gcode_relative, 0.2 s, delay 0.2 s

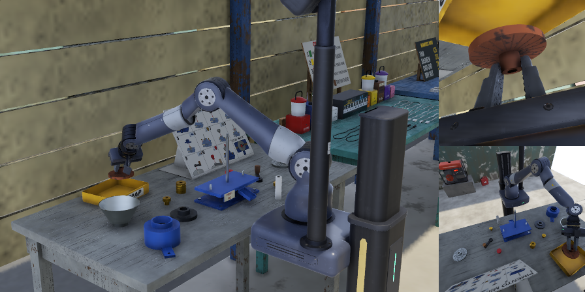R 781 130 116, 64 -28 -71, 39 92 -1, 25. Base. Camera -799 1441 817, 62 -73 -29, -77 -64 -1

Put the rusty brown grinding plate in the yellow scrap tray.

G91 G1 X1.6 Y1.2 Z-1.2 A0.0 B0.0 C0.0 S0.0
